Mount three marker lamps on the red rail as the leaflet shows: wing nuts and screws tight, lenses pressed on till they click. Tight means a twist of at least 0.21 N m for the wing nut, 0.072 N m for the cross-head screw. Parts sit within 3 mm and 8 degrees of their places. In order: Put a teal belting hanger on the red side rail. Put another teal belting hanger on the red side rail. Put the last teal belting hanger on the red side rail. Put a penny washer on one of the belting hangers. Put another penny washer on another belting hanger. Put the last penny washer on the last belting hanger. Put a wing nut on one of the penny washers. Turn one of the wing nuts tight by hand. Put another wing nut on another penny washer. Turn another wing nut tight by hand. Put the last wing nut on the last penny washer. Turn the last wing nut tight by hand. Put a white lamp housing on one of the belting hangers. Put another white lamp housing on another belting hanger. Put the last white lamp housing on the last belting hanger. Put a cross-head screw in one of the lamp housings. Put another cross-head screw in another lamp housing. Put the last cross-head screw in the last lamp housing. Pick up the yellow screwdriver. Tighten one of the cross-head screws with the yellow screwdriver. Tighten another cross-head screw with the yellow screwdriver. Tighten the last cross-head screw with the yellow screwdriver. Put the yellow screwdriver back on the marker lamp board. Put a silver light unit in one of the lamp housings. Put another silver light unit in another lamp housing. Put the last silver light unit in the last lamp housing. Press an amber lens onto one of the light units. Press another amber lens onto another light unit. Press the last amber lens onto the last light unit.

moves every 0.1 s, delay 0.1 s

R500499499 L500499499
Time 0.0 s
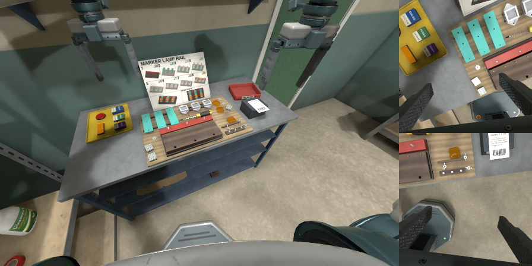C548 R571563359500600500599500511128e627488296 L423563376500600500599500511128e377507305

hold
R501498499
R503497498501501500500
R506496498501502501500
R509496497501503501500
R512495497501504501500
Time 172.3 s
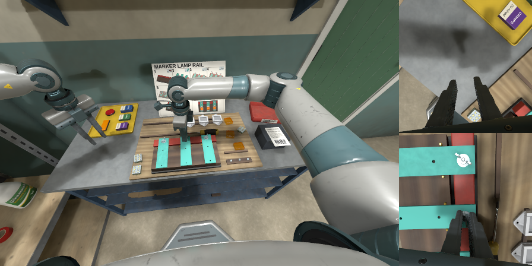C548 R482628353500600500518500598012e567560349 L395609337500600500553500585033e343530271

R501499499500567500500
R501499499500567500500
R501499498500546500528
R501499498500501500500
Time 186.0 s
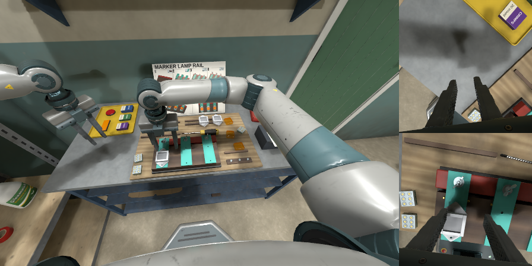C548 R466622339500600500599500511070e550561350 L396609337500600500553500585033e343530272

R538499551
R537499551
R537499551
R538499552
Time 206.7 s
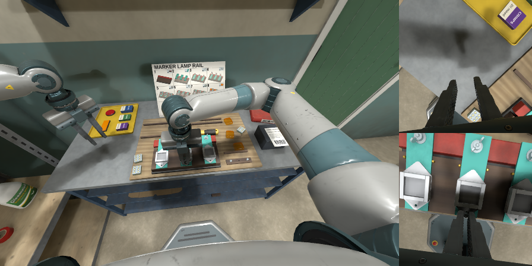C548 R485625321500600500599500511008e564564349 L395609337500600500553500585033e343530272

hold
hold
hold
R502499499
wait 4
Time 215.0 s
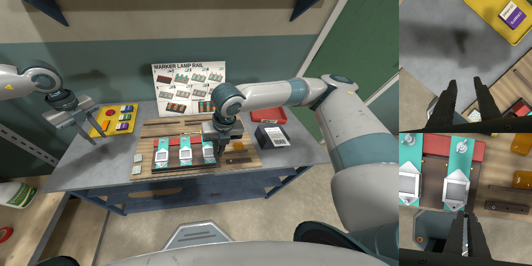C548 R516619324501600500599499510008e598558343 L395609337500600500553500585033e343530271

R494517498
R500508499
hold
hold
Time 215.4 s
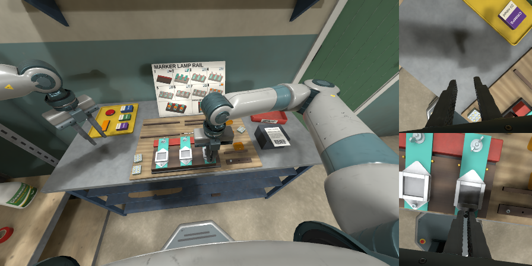C548 R511625323500600500599500510008e593563344 L395609337500600500553500585033e343530271

hold
hold
R501500499
R501501499
R501502499
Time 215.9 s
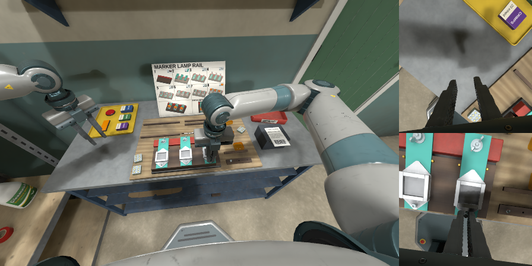C548 R511625323500600500599500510008e593563344 L395609337500600500553500585033e343530271

R501504499
R501505499
R501505499
R501505499
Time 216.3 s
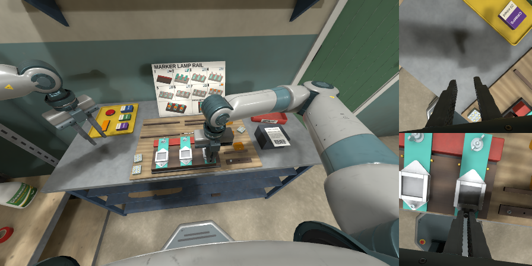C548 R511627323500600500599500510008e593564344 L395609337500600500553500585033e343530271

R501505499
hold
hold
hold
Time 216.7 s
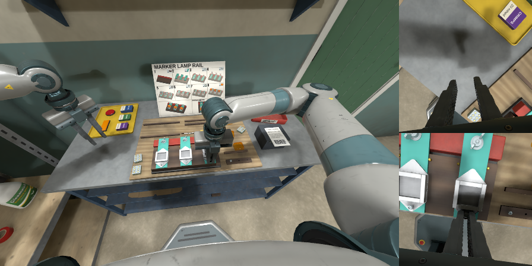C548 R511629323500600500599500510008e593565343 L395609337500600500553500585033e343530271

R500499499500500500510
hold
hold
hold
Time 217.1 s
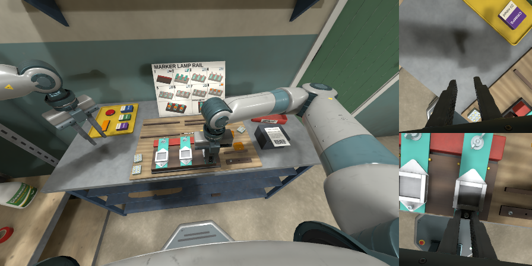C548 R511629323500600500599500510018e593565344 L395609337500600500553500585033e343530271

R501497499
R501486499
R505474500
R525474504500503500500
R548484507500505500515
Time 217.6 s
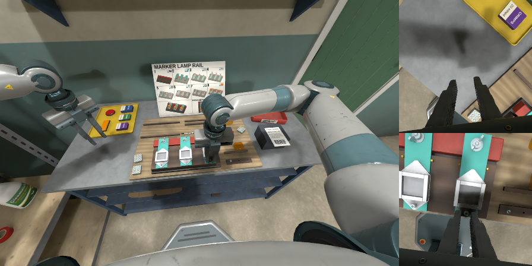C548 R511624323500600500599500510018e593562344 L395609337500600500553500585033e343530271

R559496509500507500500
R556505508500507500500
R540515506
R524524503
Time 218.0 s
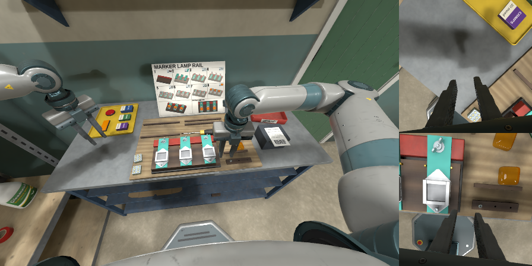C548 R529621326500600500600500503033e613560335 L395609337500600500553500585033e342530272

R511529501
R504528500e505515495
R502519499
R501508499
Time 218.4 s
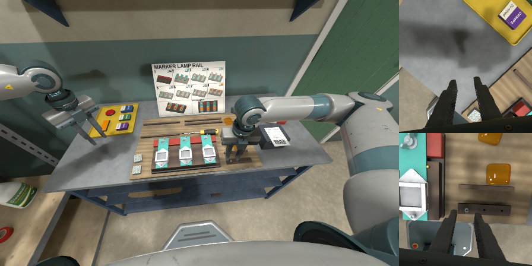C548 R535632327500600499600500501033e620566329 L395609337500600500553500585033e343530271

hold
hold
R500502499501497501490
R501506499500494501500
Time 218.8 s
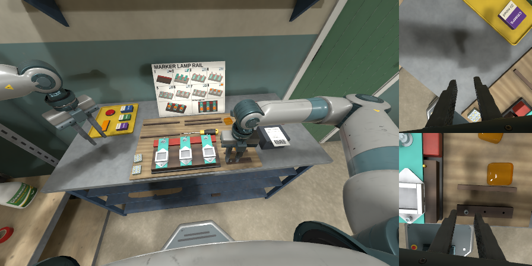C548 R535633327500600500600500502031e620567329 L395609337500600500553500585033e343530271

R501511499500494500500
R501512499
R501509499
R501504499
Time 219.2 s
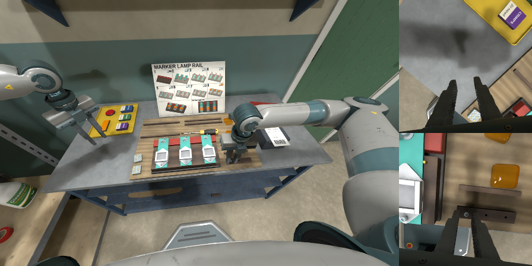C548 R535637327500600500600500507023e620569329 L395609337500600500553500585033e343530271

hold
hold
R500499499500500500484
hold
hold
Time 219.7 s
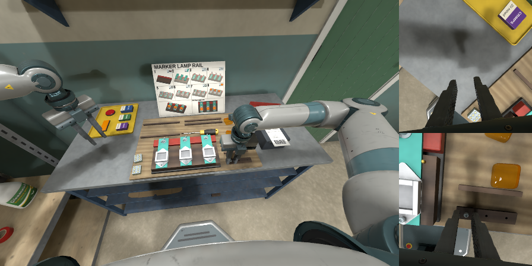C548 R535638327500600500600500507021e620569329 L395609337500600500553500585033e343530272

hold
hold
R501499499500500500497
R501499499500500500506
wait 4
R500483500
R499465499
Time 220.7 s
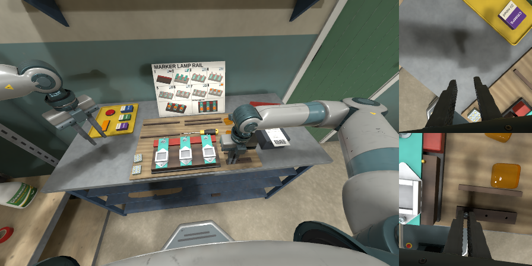C548 R536637327500600500600500507008e620569329 L395609337500600500553500585033e343530271

R492450498
R481449496
R464462495500499500500e460476527
R448480493e443486533
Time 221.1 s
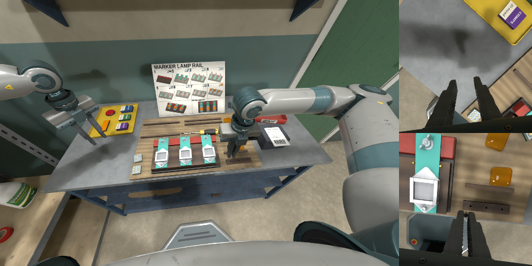C548 R531621327500600500600500507008e617561332 L395609338500600500553500585033e342530272

R438493491 Le501500502
R435498490
R435498490500499501500
R436500490
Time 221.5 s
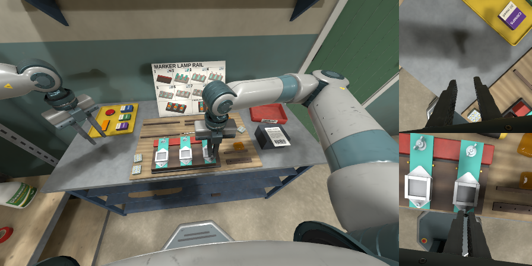C548 R509617324501600500600499508008e594556344 L395609337500600500553500585033e343530271

R436500491
R435499491501499501500
R435499491
R436499490
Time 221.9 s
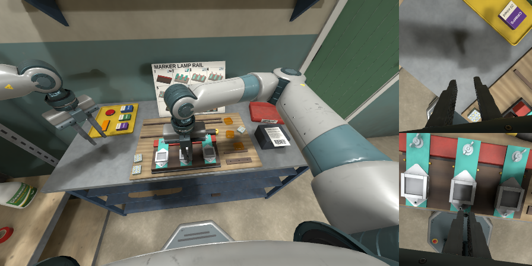C548 R485618321501600500600499509008e567556350 L395609337500600500553500585033e343530271

R438501491500499501500
R444505492
R460514495
R478521497
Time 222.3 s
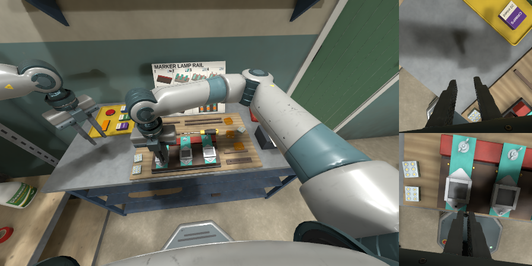C548 R461620318501600500599499510008e540557348 L396609337500600500553500585033e343530272

R493518499
hold
R501502499
hold
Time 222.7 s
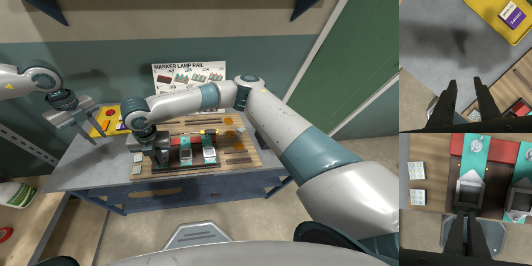C548 R459624318500600500599500510008e538561348 L396609337500600500553500585033e343530272

hold
hold
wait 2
R502499500
hold
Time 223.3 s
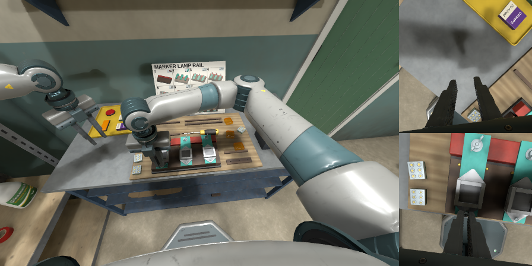C548 R459625318500600500599500510008e538561348 L396609337500600500553500585033e343530272

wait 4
R501500499
R501502499
R501504499
R501505499
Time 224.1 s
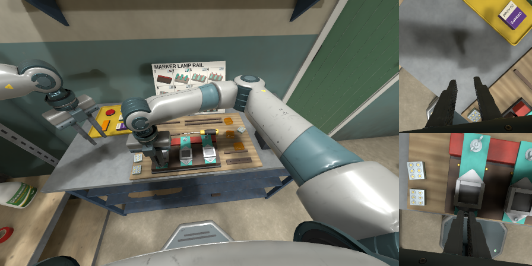C548 R459625318500600500599500510008e538561348 L396609337500600500553500585033e343530272

R501505499
R501505499
R501505499
hold
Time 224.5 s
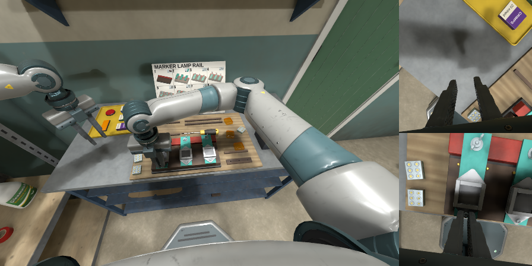C548 R459627318500600500599500510008e538562348 L396609337500600500553500585033e343530272

hold
hold
R501499500
hold
R501499500500500501510
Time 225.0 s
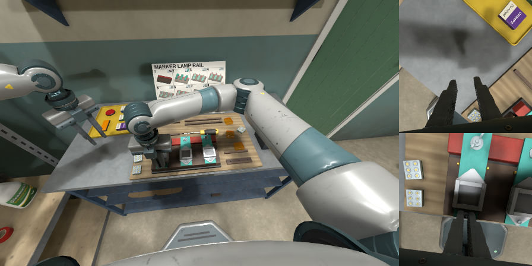C548 R459628318500600500599500510008e539563348 L396609337500600500553500585033e343530272

hold
hold
hold
R501496499
R501482499
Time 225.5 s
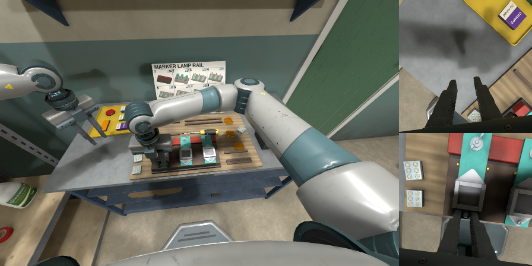C548 R459628318499600500599501510018e539563348 L396609337500600500553500585033e343530272

R501465499
R504448499
R509442501
R526452508
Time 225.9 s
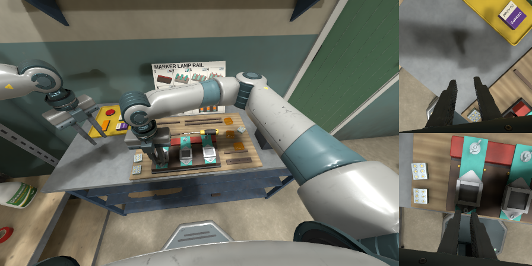C548 R460618318499600500599501510018e539557348 L396609337500600500553500585033e343530271

R544469514 L504499500
R559486519500500499500 L515500504500498500500
R564495521 L529502508500496500500
R565499521 L544504512500494500500
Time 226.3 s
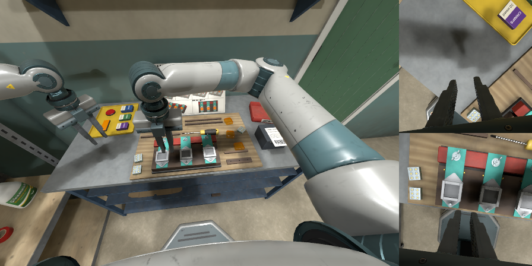C548 R476604323499600500599501511018e559549350 L398609339500600500552500586033e345529276

R564499521 L554506515500492500500e528491546
R564499521 L560507517500491500500e534491551
R564500521 L561507517500490500500e538492551
R564500520 L562507517501491500500e542493550
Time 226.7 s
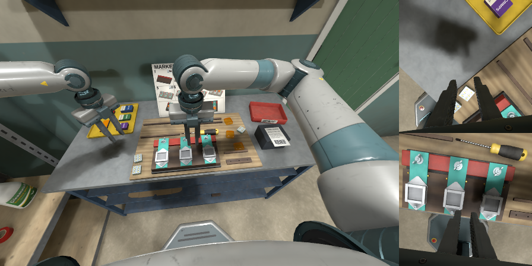C548 R496604330499600500599501510018e578550348 L415612343500600499544501590033e353526288

R564499520 L562507518501491500500e544495548
R564499521 L562507517501491500500e546498546
R564499521 L562507518500491499500e548501543
R564500521 L561507518500491499500e550502540
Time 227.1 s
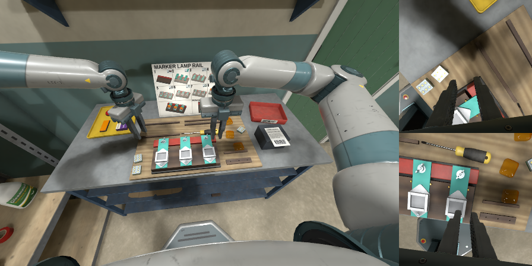C548 R519604338499600500599501510018e603552340 L437615350499600500533501594033e369524306

R563499521 L561507518501491499500e551503537
R563499521 L561506517501491499500e554504535
R563499521 L561507517501491500500
R563499521 L561507518501490500500
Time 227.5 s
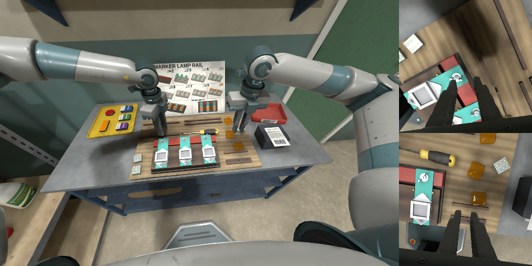C548 R545605347499600500599501511018e628553324 L462618358500600499520501598033e393524323

R561501520 L561507518501491499500
R550508516 L560507517501491499500
R536514511 L559508517501491499500e558511519
R519512506 L556510516501491499500e557512516
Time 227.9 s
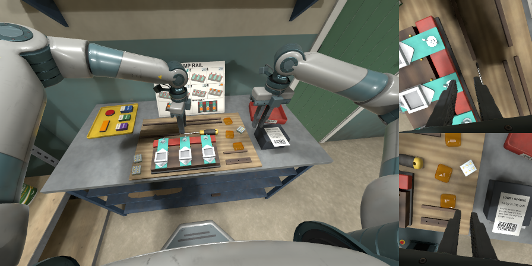C548 R564606354499600499599501511018e637554314 L482620364499600499510501599033e408527330

R507506502 L550514516503492498500e549514512
L534520512507494496500
L519524508511497493500
L506518504510499494500
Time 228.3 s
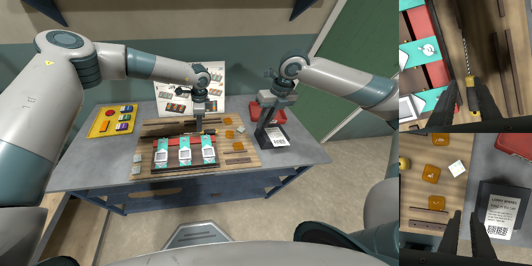C548 R569609356500600500599500510018e639555311 L501627370502600504499496600033e425532334

hold
hold
hold
hold
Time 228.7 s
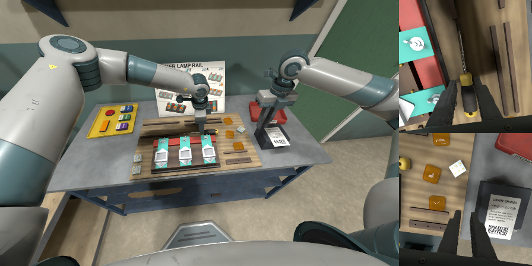C548 R569609356500600500599500510018e640555311 L502630371506599511498489599033e424533334

hold
R498498499
R497498499 L497499498
hold
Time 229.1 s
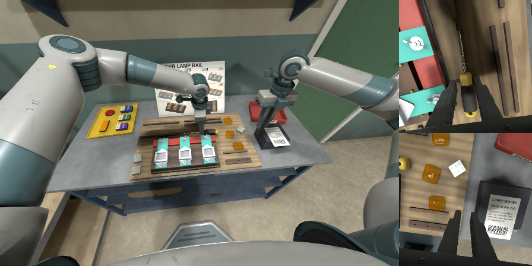C548 R569609356500600500599500510018e640555312 L502631371506599511498489599033e424533334

R498499498
hold
hold
R499499499
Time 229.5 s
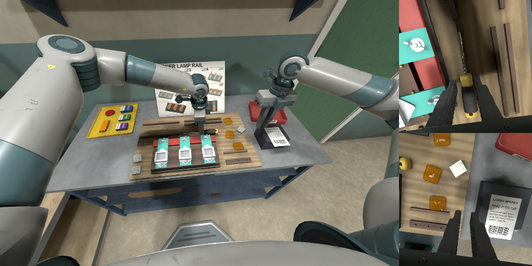C548 R568609355500600500599500510018e640555312 L502631371506599511498489599033e423533334

L499500499500500501500
L499503500500499505500
L500508501500498508500
L501512502
L500516501
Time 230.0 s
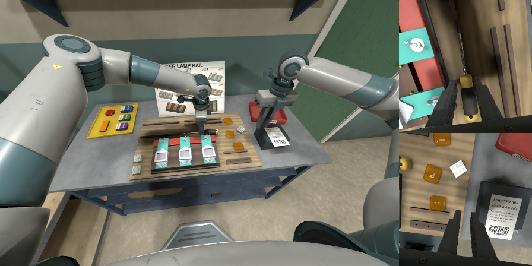C548 R568609356500600500599500510018e640555312 L502632371501599510498490599033e428533335

L498517501501500501500
L498516500
L499509500
hold
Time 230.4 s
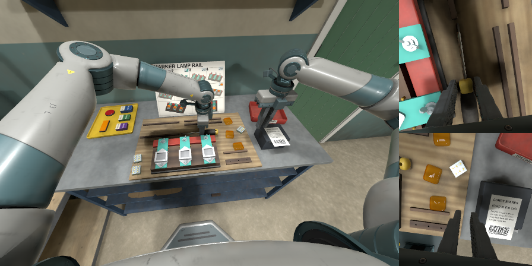C548 R568609356500600500599500510018e640555312 L502639372498599511498489599033e431537336

hold
L499499499500500500467
hold
hold
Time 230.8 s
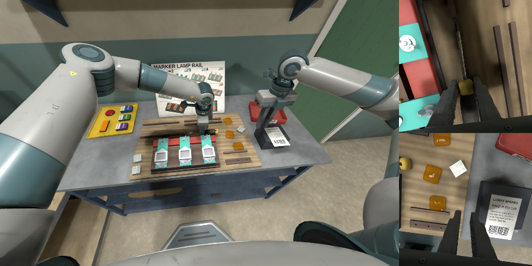C548 R568609356500600500599500510018e640555312 L502639372498599511498489599025e431537336

hold
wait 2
L499483499500491500500
L498466498500482500500
L496452496499473499500e500470495
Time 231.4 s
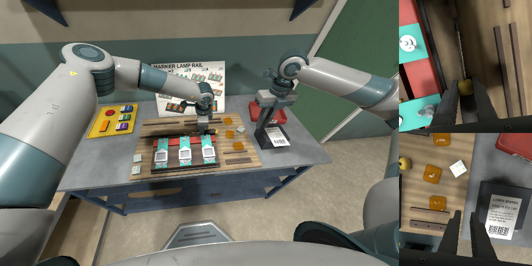C548 R568609355500600500599500510018e640555312 L502636372497599511491489599025e431534335

L492451492498467499500e497468493
L489456490496461497500e492472493
L486462488495458496500
L484467486495457495500
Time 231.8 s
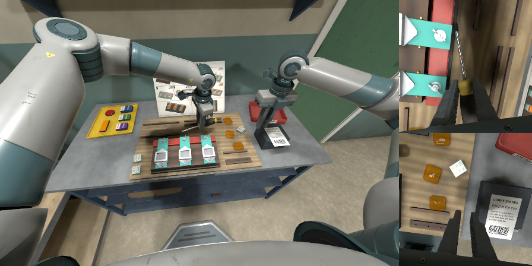C548 R568609356500600500599500510018e639555312 L499620369496600506450493586025e427522332

L483471485497460493500
L486474489506475485500
L490478494517493476500
L492479495526505471500
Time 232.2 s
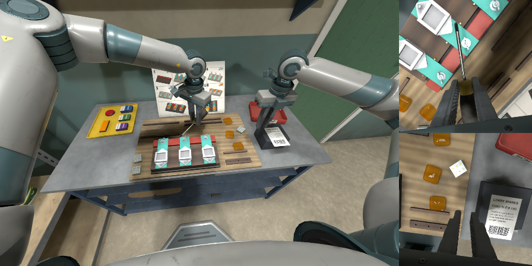C548 R568609355500600500599500510018e639555312 L494611366504600505419500559025e417517329

L493478494529509469500
L494478492528510470500
L495479491526510471500e420558469
L495480492525509473500e426576468
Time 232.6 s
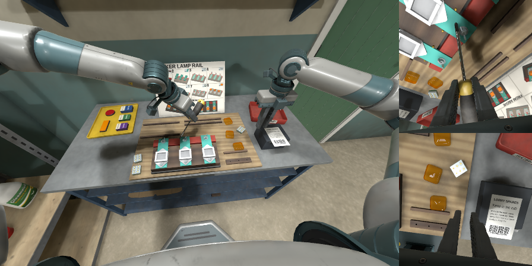C548 R568609356500600500599500510018e640555312 L491602364544581538427508568025e380524316

L493481492525508473500
L491481492524508474500
L488483490522507477500
L487485489520506479500
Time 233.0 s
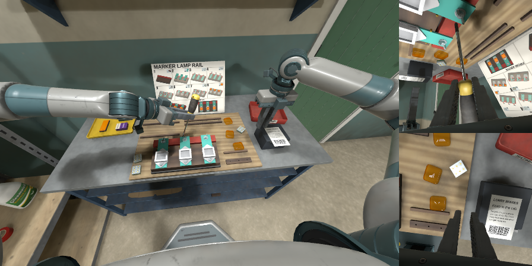C548 R569609356500600500599500510018e640555312 L490596362568553551436509576025e363546305

R500499499 L487487489519506481500
L487490488517505483500
L485492488514504486500
L485494488513504487500
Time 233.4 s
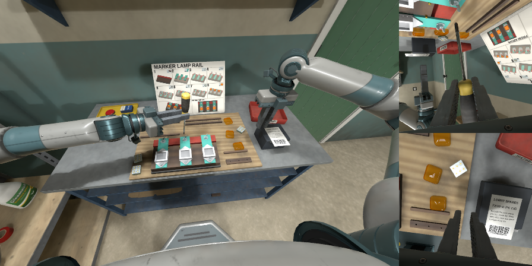C548 R569609356500600500599500510018e640555312 L485591358581522554444505583025e352571290

R500499499500500500503 L484494489512503488500
R497489499500499500500e497492504 L488496491509502491500
R492474499500497500500
R486457499501495500500 L498499499502500498500
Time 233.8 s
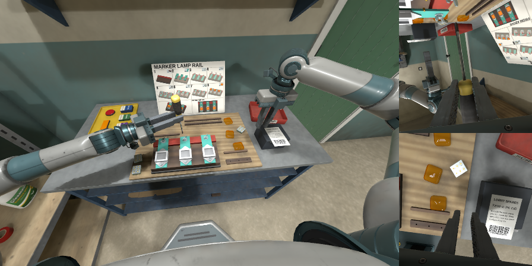C548 R568607356500600500599500511021e639553313 L480589354585501552448500586025e349590274

R483447498500494500506e485474516
R481441498500494500500e482461516
R480439498500494500504e482452513
R476440497500493500500e479446511 L500499498
